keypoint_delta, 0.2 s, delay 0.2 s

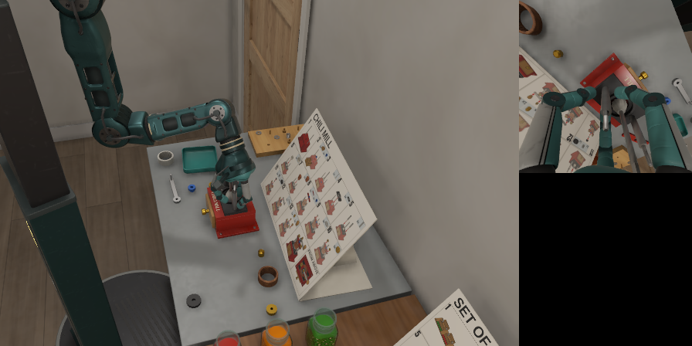R -40 913 910, -2 100 -1, -58 0 81, 32, tips 0 -25 152, 21 12 152, -20 12 152. Base. Camera 1025, 2 67 74, 100 -3 0

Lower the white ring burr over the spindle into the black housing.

R500500500517500476483500524t500486500i513508500m486508500 B500500500
